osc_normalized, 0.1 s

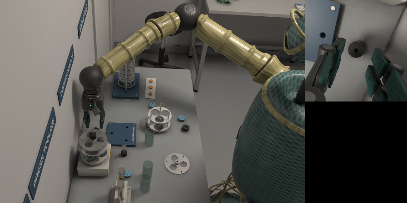R 753 187 874, -1 0 -100, 89 46 -1, 44. Camera 187 951 1868, 28 -68 -68, -90 -44 7

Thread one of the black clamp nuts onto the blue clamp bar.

[0.000, 0.001, -0.026, 0.000, 0.000, 0.000, 0.22]
